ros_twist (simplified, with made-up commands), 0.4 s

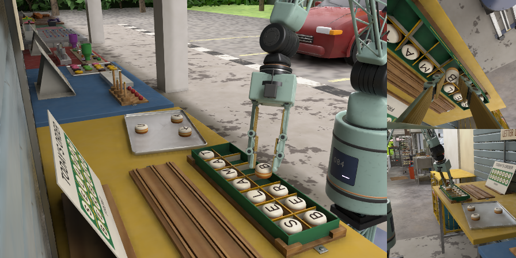R 641 169 82, 30 30 -91, -71 71 0, 48. Camera 1198 912 532, -39 -85 -36, -91 42 -1

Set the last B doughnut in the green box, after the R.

twist: {linear: {x: 0.001, y: -0.001, z: -0.060}, angular: {x: 0.00, y: 0.00, z: 0.00}}
gripper: {position: 0.047}
